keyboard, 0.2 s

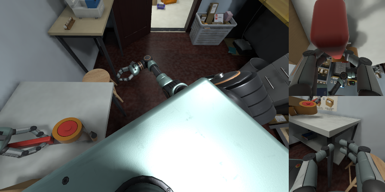R -170 559 417, -85 14 -51, -53 -15 83, 13, tips 0 -15 145, 12 14 146, -12 15 147. L -428 444 5, 48 88 0, -21 11 97, 16, tips 0 18 146, 12 -17 147, -12 -14 145. Base. Camera 539, 0 90 44, 100 0 0

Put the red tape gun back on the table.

L> a7 f22 s3 k1 j2 x15 index 0 1 0 middle 0 -2 1
